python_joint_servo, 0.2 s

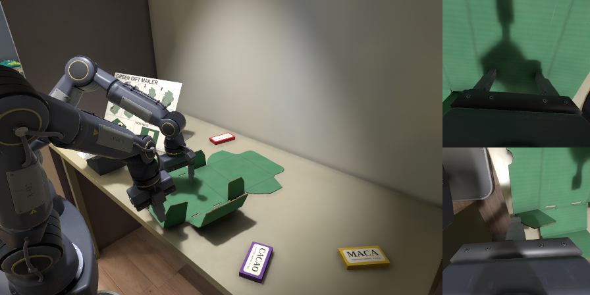R joints 8 7 22 129 -35 46 -55, 347 -188 59, 16 0 -99, 99 3 16, 0. L joints -20 51 14 83 -32 62 -40, 488 -16 15, 0 0 -100, -100 -2 0, 86. Torso joints 404. Base. Camera 129 -807 599, 50 73 -46, 82 -57 -2
right.servo_j([0.139, 0.127, 0.377, 2.246, -0.606, 0.795, -0.959])
right.gripper.move(0.000)
left.servo_j([-0.347, 0.889, 0.236, 1.446, -0.558, 1.076, -0.701])
left.gripper.move(0.086)
torso.move(0.404)
base.move(0.000, 0.000, 0.000)

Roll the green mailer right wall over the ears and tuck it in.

right.servo_j([0.137, 0.177, 0.385, 2.112, -0.536, 0.937, -1.026])
left.servo_j([-0.344, 0.911, 0.226, 1.462, -0.568, 1.040, -0.691])
torso.move(0.402)
